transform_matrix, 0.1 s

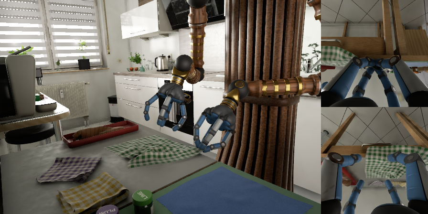R 463 -112 826, 51 -1 -86, 62 70 36, 108, tips 0 -64 179, 63 0 179, 0 63 179, -63 0 179. L 450 113 778, 77 -1 -64, -45 70 -55, 6, tips 0 14 176, 10 2 175, -1 -11 176, -11 0 175. Base. Camera 1007 630 1100, -58 -79 -22, -80 60 -5
right matrix: -0.603 0.615 0.508 0.463 0.712 0.702 -0.005 -0.112 -0.360 0.358 -0.862 0.826; gripper: 0.108; thumb: 0.000 -0.064 0.179; index: 0.063 0.000 0.179; middle: 0.000 0.063 0.179; ring: -0.063 0.000 0.179
left matrix: -0.456 -0.453 0.766 0.450 -0.710 0.704 -0.006 0.113 -0.537 -0.547 -0.642 0.778; gripper: 0.006; thumb: 0.000 0.014 0.176; index: 0.010 0.002 0.175; middle: -0.001 -0.011 0.176; ring: -0.011 0.000 0.175
base: 0.000 0.000 0.000

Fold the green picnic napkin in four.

right matrix: -0.639 0.649 0.413 0.491 0.711 0.703 -0.005 -0.107 -0.293 0.291 -0.911 0.832; index: 0.064 0.000 0.179; middle: 0.000 0.064 0.179
left matrix: -0.456 -0.452 0.767 0.450 -0.710 0.704 -0.007 0.113 -0.537 -0.547 -0.642 0.778; gripper: 0.000; thumb: 0.000 0.007 0.173; index: 0.000 0.000 0.169; middle: 0.000 0.000 0.169; ring: 0.000 0.000 0.169
